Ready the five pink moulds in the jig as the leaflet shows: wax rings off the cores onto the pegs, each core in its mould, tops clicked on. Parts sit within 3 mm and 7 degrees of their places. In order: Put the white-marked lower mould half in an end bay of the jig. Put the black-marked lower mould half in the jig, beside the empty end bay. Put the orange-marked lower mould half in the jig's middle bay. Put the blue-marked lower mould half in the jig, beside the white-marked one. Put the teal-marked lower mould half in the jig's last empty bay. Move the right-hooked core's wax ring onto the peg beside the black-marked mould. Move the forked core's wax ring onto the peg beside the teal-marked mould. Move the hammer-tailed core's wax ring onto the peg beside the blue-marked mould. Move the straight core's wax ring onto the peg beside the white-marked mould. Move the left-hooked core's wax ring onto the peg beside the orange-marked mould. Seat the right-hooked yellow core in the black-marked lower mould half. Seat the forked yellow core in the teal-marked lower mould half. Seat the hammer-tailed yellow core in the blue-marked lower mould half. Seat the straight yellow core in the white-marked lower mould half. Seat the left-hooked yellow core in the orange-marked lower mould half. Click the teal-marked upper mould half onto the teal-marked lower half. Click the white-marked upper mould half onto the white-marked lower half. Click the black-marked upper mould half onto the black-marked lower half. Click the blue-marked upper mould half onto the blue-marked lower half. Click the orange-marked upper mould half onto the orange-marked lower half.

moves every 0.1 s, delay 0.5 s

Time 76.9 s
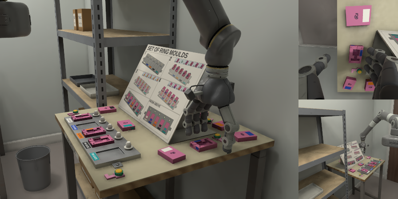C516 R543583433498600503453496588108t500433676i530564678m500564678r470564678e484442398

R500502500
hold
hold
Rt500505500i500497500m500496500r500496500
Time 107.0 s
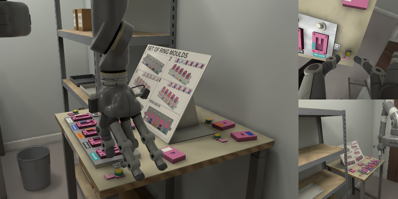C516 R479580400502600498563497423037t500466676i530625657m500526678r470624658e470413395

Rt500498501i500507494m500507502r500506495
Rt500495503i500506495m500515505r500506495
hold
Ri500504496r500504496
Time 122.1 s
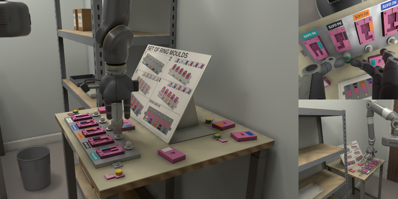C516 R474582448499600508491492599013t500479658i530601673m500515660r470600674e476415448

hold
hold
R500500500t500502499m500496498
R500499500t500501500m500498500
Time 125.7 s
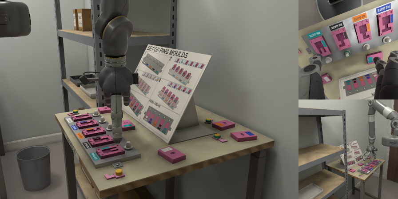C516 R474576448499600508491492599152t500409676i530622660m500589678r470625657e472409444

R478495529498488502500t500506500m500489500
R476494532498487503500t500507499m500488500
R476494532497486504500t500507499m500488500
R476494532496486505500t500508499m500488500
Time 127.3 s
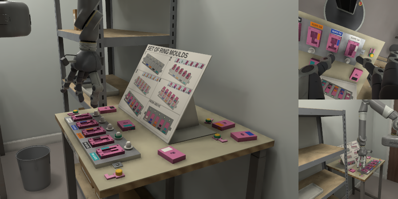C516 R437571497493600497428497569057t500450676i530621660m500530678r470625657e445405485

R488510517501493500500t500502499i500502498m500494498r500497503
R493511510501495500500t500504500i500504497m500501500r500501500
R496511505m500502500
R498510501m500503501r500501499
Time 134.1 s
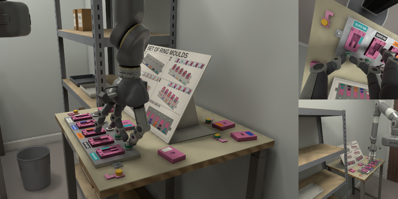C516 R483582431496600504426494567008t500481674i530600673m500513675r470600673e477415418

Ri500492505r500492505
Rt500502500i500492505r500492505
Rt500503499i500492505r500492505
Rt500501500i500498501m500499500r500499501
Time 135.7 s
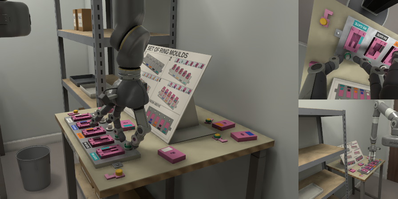C516 R483582431496600504426494567028t500473676i530624657m500525678r470621660e478415419

R500484499
R500485499
R500490500
hold
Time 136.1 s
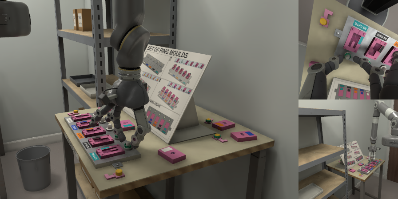C516 R483581431496600504426494567028t500473676i530624657m500525678r470625657e477414418

hold
hold
hold
Rt500499500m500501500
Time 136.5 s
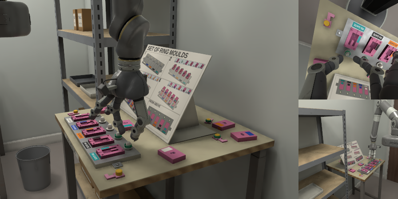C516 R483575430496600504426494567028t500473676i530625657m500525678r470625657e473409412

Rt500487505m500513504
Rt500464507m500535506
Rt500450503m500549502
Rt500447496m500549496
Rt500464494m500534494
hold
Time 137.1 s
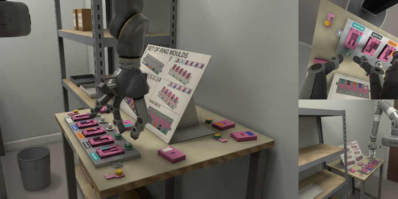C516 R483575431496600504426494567030t500472676i530625657m500525678r470625657e473410412

Rt500491496m500507498
Rt500496498
R503500499t500503499m500495500
R510499496t500510499m500489500
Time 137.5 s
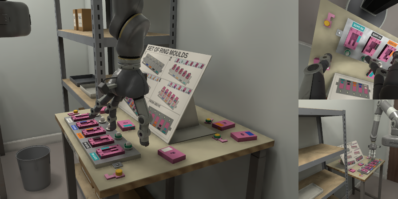C516 R483575431496600504426494567134t500421681i530625657m500579681r470625657e473410412

R521498491t500510499m500489499
R536497485500501500500t500509499m500490499
R547496481500502500500t500508499m500489499
R554496479t500507500m500488500
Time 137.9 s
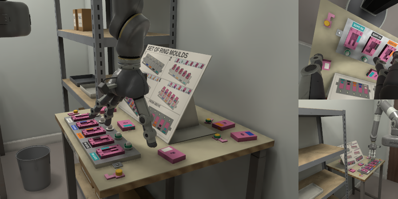C516 R483575430496600504426494567152t500409677i530625657m500590678r470625657e473410411

R557496478500502500500t500507500m500487500
R558496478t500507500m500487501
R559496480500502499500t500507499m500487500
R560497484500503499500t500508500m500488500
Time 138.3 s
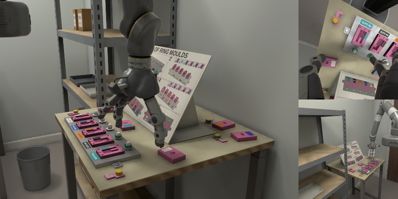C516 R495574426496600504427494568131t500421676i530625657m500575678r470625657e471414396

R560498492500504499500t500508500m500488499e513533497
R559501506500506498500t500509500m500488493e516537503
R556502519499508498500t500510500m500488488e519540512
R550502534498509499500t500510500m500488484e520538523
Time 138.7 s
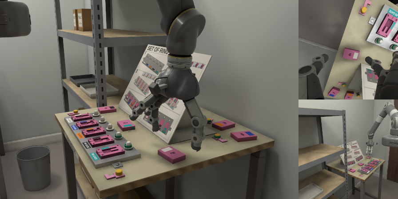C516 R521572416495600504429494570107t500429676i530625657m500560678r470625657e472425385

R544503544498510498500t500510500m500489489e522534534
R537503551498509498500t500510499m500490494e519531538
R531503556499508498500t500511492m500497498e516530540
R524506559500507497500t500512487m500496499
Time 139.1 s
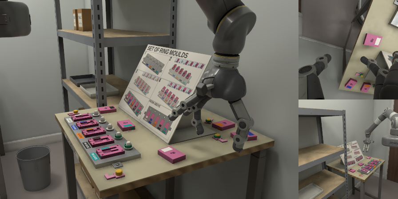C516 R547572415496600505434493575082t500438676i530625657m500543674r470625657e479442386

R515506561501505496500t500512484
R505503563501502495500t500512488
R497499563501500495500t500509493
R489494561500497496500t500507498
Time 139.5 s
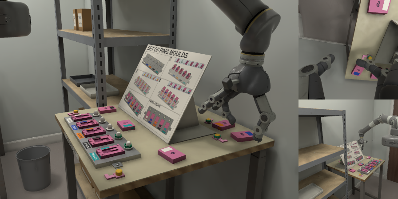C516 R566573434496600504446495584057t500449676i530625657m500530661r470625657e488458402

R483492558499496497500t500494505i500499501m500498499r500499501
R480492556499496498500t500492505i500501500m500499500r500499500
R478495552499497499500t500502499r500500499
R477499546499499499500t500507497r500501499
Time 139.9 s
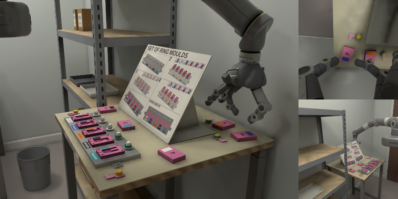C516 R571575460501600505451496587038t500466659i530625657m500527660r470625657e491461419

R476504542499502500500
R472510543499504500500
R468514546500505501500e496503530
R467515549500506502500e495510532
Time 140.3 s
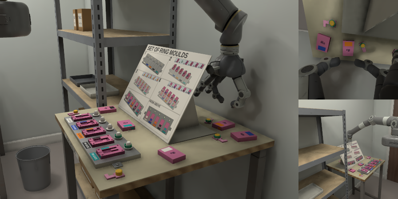C516 R564572486504600504446499584039t500463661i530626656m500526660r470623658e491455432

R469515547500506502500
R475513539499506503500
R482510528499504503500
R490512515500502502500
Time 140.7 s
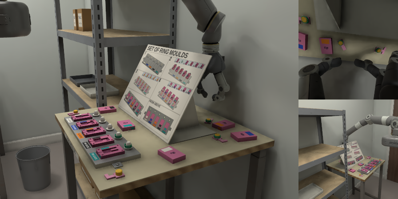C516 R552575505505600502449500586032t500471658i530623658m500526660r470625656e490455445

R497513506
R499511501
R500506500
R500502500
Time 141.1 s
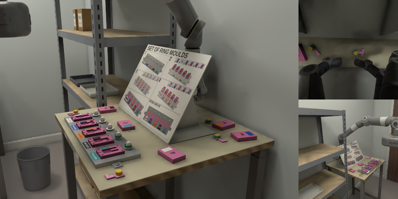C516 R540581525501600501458500591032t500471658i530623658m500526660r470625657e487461459

hold
hold
R500503499
R499507499
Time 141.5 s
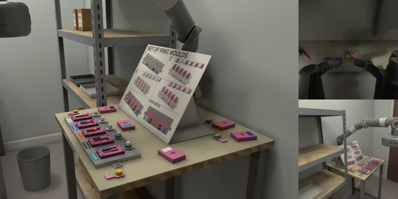C516 R538586527500600501459499591032t500471658i530623658m500526660r470625657e486465461

R499509499
R500508500
R500505500
R499503500
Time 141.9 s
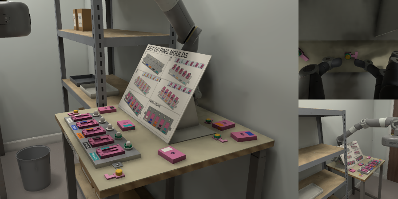C516 R538587527500600501459499591032t500471658i530623658m500526660r470625657e486465461

hold
R500501500
hold
hold
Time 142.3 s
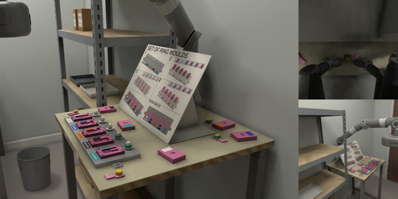C516 R538590527500600501459499591032t500471658i530623658m500526660r470625657e486468461

Rt500502500m500496500
Rt500503500m500495500
Rt500503500m500495500
Rt500504500m500495500
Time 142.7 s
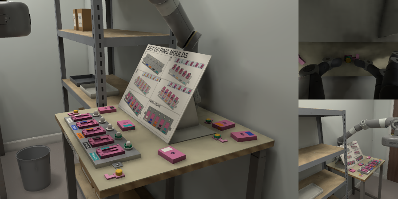C516 R538591527500600501459499591032t500471658i530623658m500526660r470625657e486468461

Rt500504499m500495500
Rm500495500
Rt500504499m500495500
Rt500504500m500495500
Rt500504500m500495500
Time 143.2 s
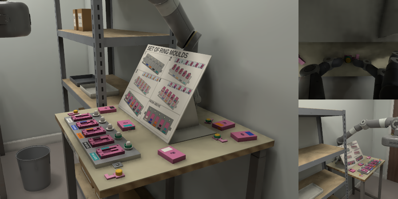C516 R538591527500600501459499591024t500474658i530623658m500521660r470625657e486468461

Rt500500499i500501499m500499499
Rt500501498i500499501m500496497r500496504
Rt500502498i500495504m500495496r500493506
Rt500504499i500493506m500494498r500493506
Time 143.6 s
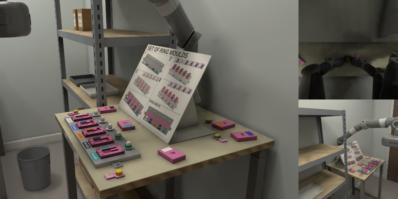C516 R538590527500600501459499591015t500477658i530623658m500516660r470625657e486468461

R500499500i500492506r500492506
R500498500i500492506r500492506
R500498500r500492506
R500497500i500494504m500494497r500492505
